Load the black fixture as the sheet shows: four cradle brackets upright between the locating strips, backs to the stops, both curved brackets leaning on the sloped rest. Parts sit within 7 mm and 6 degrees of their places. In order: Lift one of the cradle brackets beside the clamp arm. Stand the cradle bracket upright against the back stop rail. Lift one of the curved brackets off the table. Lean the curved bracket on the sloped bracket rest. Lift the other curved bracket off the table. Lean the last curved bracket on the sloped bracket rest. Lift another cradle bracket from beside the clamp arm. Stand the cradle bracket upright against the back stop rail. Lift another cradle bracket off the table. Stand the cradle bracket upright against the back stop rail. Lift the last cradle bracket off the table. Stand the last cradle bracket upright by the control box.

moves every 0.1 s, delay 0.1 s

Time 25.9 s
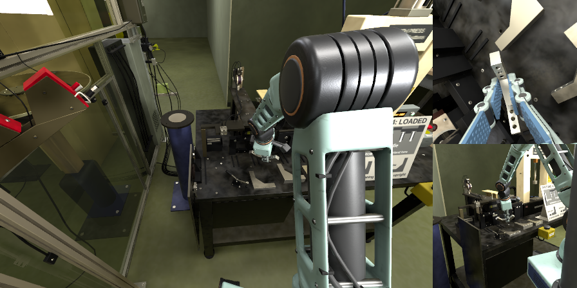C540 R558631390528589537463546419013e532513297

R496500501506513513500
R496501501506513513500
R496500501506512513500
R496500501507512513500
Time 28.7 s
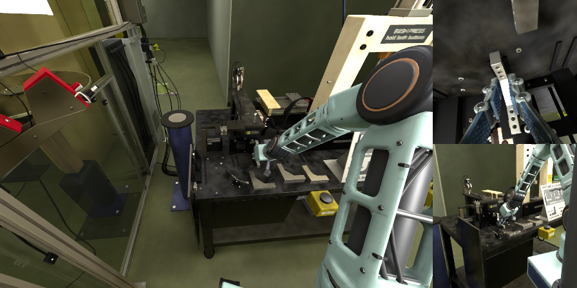C540 R551641400495577564400500492013e562518301

hold
hold
R500501501500500500510
hold
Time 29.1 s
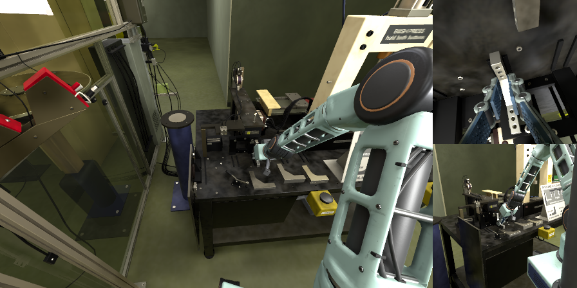C540 R551641401495577564400500492013e562519302

hold
hold
R500498498
R500488489497500500500
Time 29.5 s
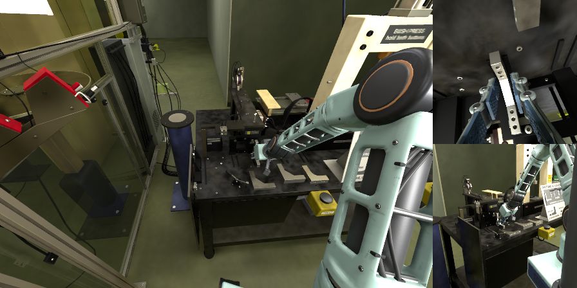C540 R551641401495577564400500492024e562519302

R503478480494500499500
R513474478490500499500
R524478480486500499520
R534486487483501499500
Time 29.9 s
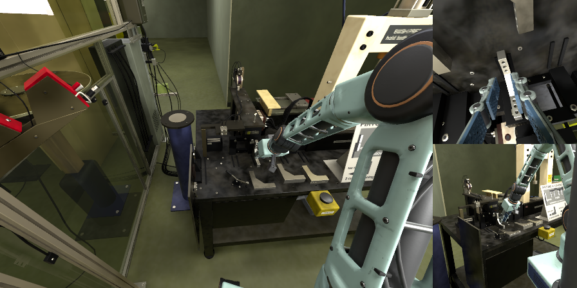C540 R555632393496583555400500493024e557512294

R538495493481501499500
R540499497481501499500
R538497497481500498500
R535494496481500498500
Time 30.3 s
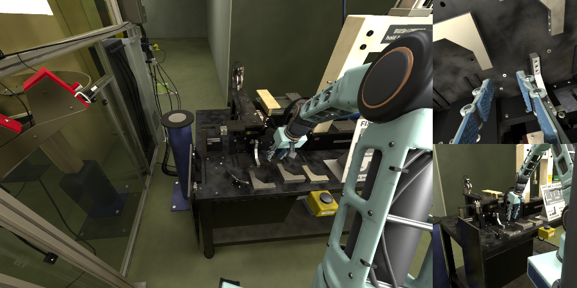C540 R573629390498596528400499494044e556515298

R535494497482501498500
R535494497482501498500
R536493497482500498500
R538494497482500498500
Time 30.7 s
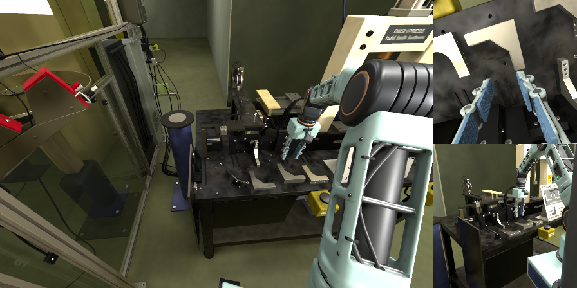C540 R588625388500600500400500494044e561525310

R540495497482501498500
R537500498482501499500
R532506497483500499500
R520514496487500499500
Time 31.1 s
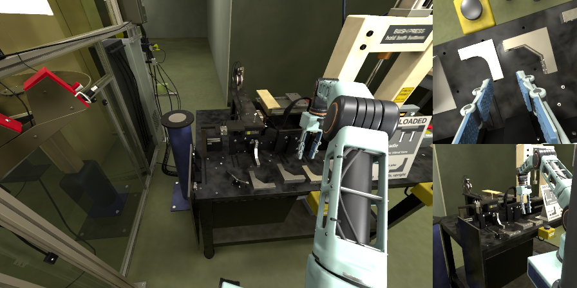C540 R602624387501597477400501496044e567541321

R508519497491500499500
R501514498495500499500
hold
hold
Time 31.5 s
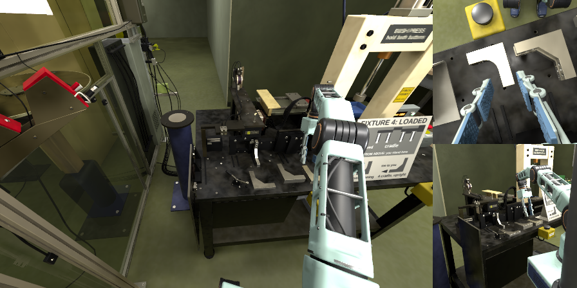C540 R606630385502594465400501496044e570558328

hold
hold
hold
R498512499500498500500
R497523497500497500500
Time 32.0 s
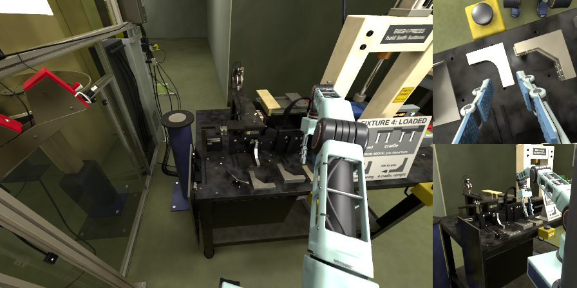C540 R606630386503594466400501495044e570558329

R498523496
R500515496
R500508497
hold
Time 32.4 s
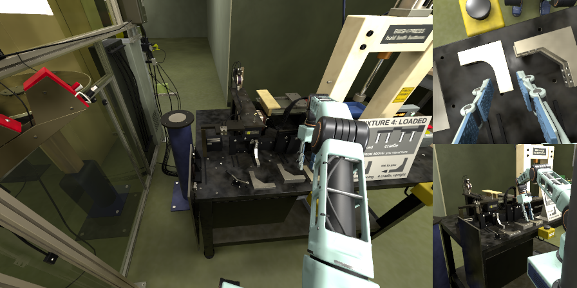C540 R605639384504594465400501493044e569556328

hold
R500499501500499500460
R500500500500499500460
R500500500500500500460
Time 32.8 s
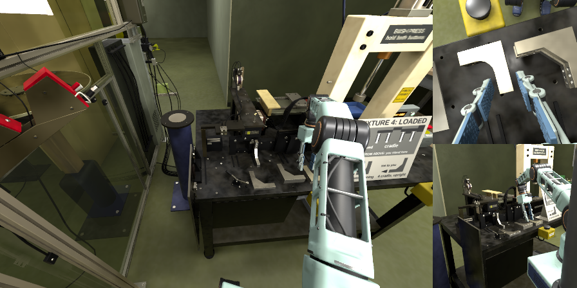C540 R605639384504594466400501492034e569556328

R500500500500500500466
hold
R500500500
R500498500501500500500
